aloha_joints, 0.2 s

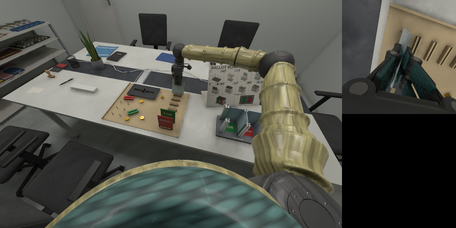R joints 95 44 78 86 -86 -82 -18, 848 -268 138, -1 0 -100, -86 51 0, 3. Torso joints 617. Base. Head -15 51. Camera 124 -21 709, 61 -16 -78, -26 -97 0
[1.656, 0.764, 1.355, 1.503, -1.498, -1.424, -0.311, 0.03, 0.617, 0.000, 0.000, 0.000, -0.260, 0.890]

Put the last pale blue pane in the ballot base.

[1.681, 0.769, 1.379, 1.508, -1.484, -1.467, -0.311, 0.00, 0.617, 0.000, 0.000, 0.000, -0.259, 0.890]
